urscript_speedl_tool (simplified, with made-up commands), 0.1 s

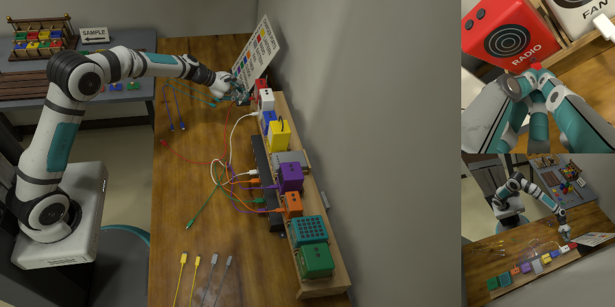R 59 782 914, 81 58 10, -58 81 -8, 4, tips 0 -10 150, 8 -3 151, 7 8 152, -5 9 152, -8 -2 151. Base. Camera 906, 1 78 63, 100 -1 0

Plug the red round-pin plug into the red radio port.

speedl(in_tool([0.000, -0.006, 0.008, 0.00, 0.00, 0.00]), a=5)
rq_move(255)
set_thumb([0.000, 0.000, 0.000])
set_index([0.000, 0.000, 0.000])
set_middle([0.000, 0.000, 0.000])
set_ring([0.000, 0.000, 0.000])
set_little([0.000, 0.000, 0.000])
set_base([0.000, 0.000, 0.00])
